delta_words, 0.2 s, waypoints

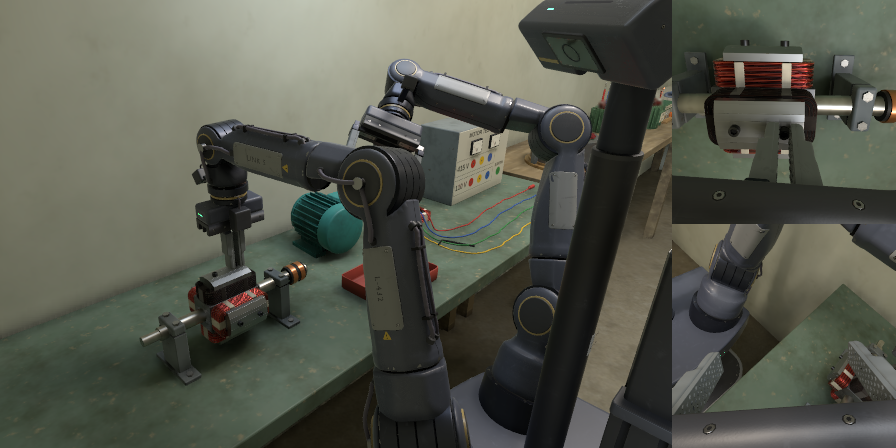R 77 269 820, -26 60 -76, -93 -37 2, 110. L -185 429 789, 0 100 0, 76 0 65, 9. Base. Camera 599, 0 41 91, 100 -1 0

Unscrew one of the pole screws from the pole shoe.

R near 1 tipaway 0 L up 1 away 1 ccw 3 open 9 B500501500
